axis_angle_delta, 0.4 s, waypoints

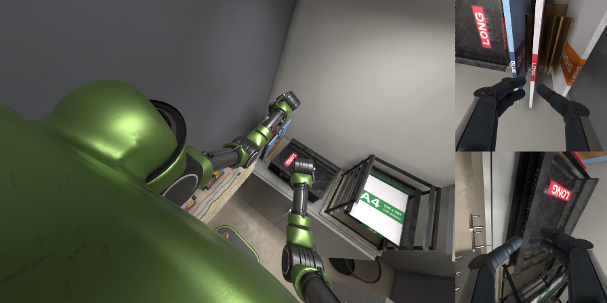R 590 3 181, 59 -1 -81, 77 34 55, 28, tips 0 -23 146, 12 22 146, -12 22 147. L 775 299 288, 33 -8 -94, -3 99 -10, 17, tips 0 17 145, 12 -17 146, -12 -16 146. Base. Camera 86 50 974, 39 38 -84, 70 -72 0

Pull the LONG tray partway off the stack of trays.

right position: 1.6 10.6 0.8; rotation: 0.35 -0.07 -0.93 17.4; thumb: 0.0 -0.1 -0.1; index: 0.0 0.0 0.0; middle: 0.0 0.0 0.0
left position: 0.0 0.0 0.0; gripper: 1.6; thumb: 0.0 0.0 0.0; index: 0.0 -0.1 0.0; middle: 0.0 0.1 0.0
base: 0.0 0.0 0.0
